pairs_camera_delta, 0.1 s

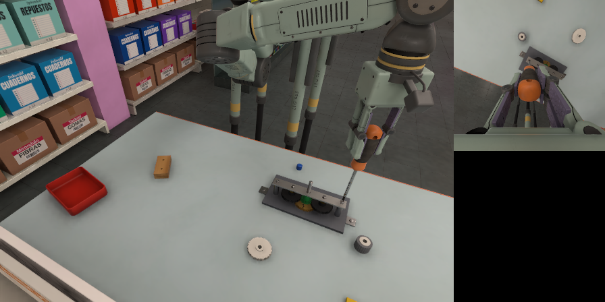R 260 -13 493, 0 78 62, -100 0 0, 30. Base. Camera 520, 0 -78 -63

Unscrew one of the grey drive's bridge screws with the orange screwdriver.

position x=-1 y=+0 z=+0 rotation rx=+0.1 ry=+24.4 rz=+19.6 grip=-29 | base forward=+0 left=+0 turn_left=+0.0
